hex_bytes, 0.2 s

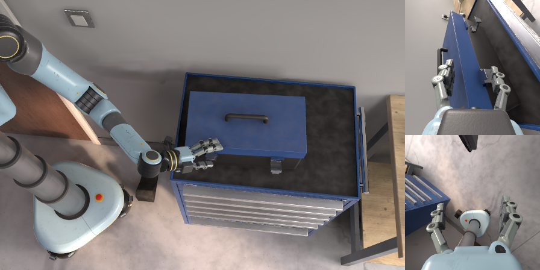R -635 1268 -32, 35 92 -19, -83 22 -51, 104. L 9 1246 461, 86 43 28, -29 85 -43, 75. Camera 2369, -2 92 39, 100 2 0

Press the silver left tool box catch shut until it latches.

8008008008008008000017E37F17FF80080080047A
